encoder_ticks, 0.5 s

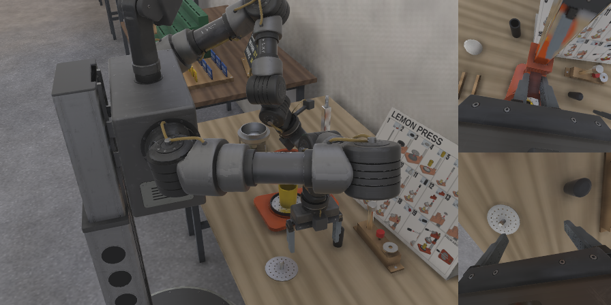R joints 98 32 -116 131 -69 -9 -85, 392 -221 86, 1 0 -100, 100 1 1, 110. L joints 120 -12 -121 121 -67 -16 46, 480 22 188, 55 5 -83, 10 -100 0, 22. Torso joints 657. Base. Camera 24 -1080 973, 16 82 -54, 97 -23 -6
3167,2411,731,3540,1259,1948,1086,110,3419,1907,671,3422,1282,1868,2566,22,657,0,0,2048

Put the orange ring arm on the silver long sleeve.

3167,2411,731,3539,1259,1948,1086,110,3419,1905,671,3424,1281,1867,2571,36,657,0,0,2048
